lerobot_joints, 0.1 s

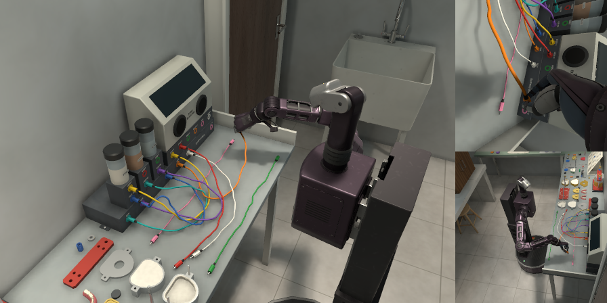R joints 36 72 -33 112 59 -55 -34, 520 -334 125, 47 -44 -76, 58 81 -10, 3, tips 13 28 104, 13 49 106, 6 38 52, -9 35 47, -18 35 42. Torso joints 662. Base. Camera -109 764 1012, 42 -67 -62, -85 -53 0
{"j1.pos": 35.5, "j2.pos": 71.8, "j3.pos": -33.2, "j4.pos": 112.1, "j5.pos": 58.8, "j6.pos": -54.6, "j7.pos": -34.1, "grip.pos": 3, "thumb_x.pos": 12.7, "thumb_y.pos": 28.5, "thumb_z.pos": 104.3, "index_x.pos": 13.1, "index_y.pos": 49.0, "index_z.pos": 105.7, "middle_x.pos": 5.6, "middle_y.pos": 38.1, "middle_z.pos": 52.2, "ring_x.pos": -8.6, "ring_y.pos": 35.5, "ring_z.pos": 46.9, "little_x.pos": -18.2, "little_y.pos": 35.0, "little_z.pos": 42.3, "t1.pos": 662.4, "forward.pos": 0.0, "left.pos": 0.0, "turn_left.pos": 0.0}

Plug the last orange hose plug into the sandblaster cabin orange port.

{"j1.pos": 41.7, "j2.pos": 68.2, "j3.pos": -34.7, "j4.pos": 106.7, "j5.pos": 68.4, "j6.pos": -57.6, "j7.pos": -49.3, "grip.pos": 1, "thumb_x.pos": 16.2, "thumb_y.pos": 54.5, "thumb_z.pos": 92.3, "index_x.pos": 18.6, "index_y.pos": 23.6, "index_z.pos": 92.7, "middle_x.pos": 5.5, "middle_y.pos": 37.7, "middle_z.pos": 52.7, "ring_x.pos": -8.7, "ring_y.pos": 35.8, "ring_z.pos": 46.6, "little_x.pos": -17.7, "little_y.pos": 34.3, "little_z.pos": 42.9, "t1.pos": 662.4, "forward.pos": 0.0, "left.pos": 0.0, "turn_left.pos": 0.0}
